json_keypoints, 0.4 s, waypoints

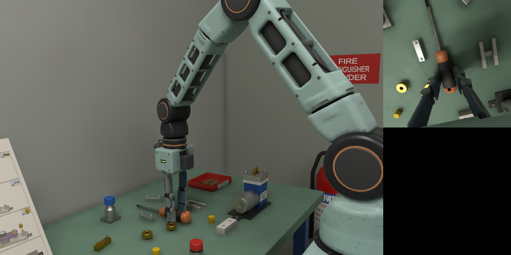R 497 -73 26, 0 0 -100, -2 -100 0, 32. Base. Camera -69 605 402, 59 -79 -16, -80 -60 -2
{"arm": {"points": [497.4, -73.2, 146.1, 497.9, -47.3, 26.1, 497.0, -99.3, 26.1]}, "base": [0.0, 0.0, 0.000]}

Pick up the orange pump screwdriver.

{"arm": {"points": [500.6, -69.9, 195.7, 495.2, -48.8, 75.7, 500.6, -92.9, 75.9]}, "base": [0.0, -0.1, 0.000]}
